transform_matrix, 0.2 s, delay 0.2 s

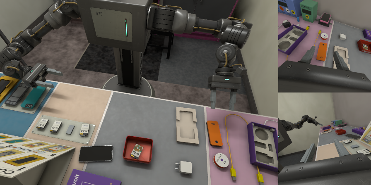R 494 -150 125, 2 100 1, 100 -2 0, 62. L 456 569 124, 81 12 -57, 15 -99 0, 62. Base. Camera 864 323 670, -58 -14 -80, -24 97 1
right matrix: 0.000 1.000 0.018 0.494 -0.009 -0.018 1.000 -0.150 1.000 -0.001 0.009 0.125; gripper: 0.062
left matrix: 0.561 0.149 0.814 0.456 0.086 -0.989 0.122 0.569 0.823 0.002 -0.568 0.124; gripper: 0.062
base: 0.000 0.000 0.000

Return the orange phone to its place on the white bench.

done
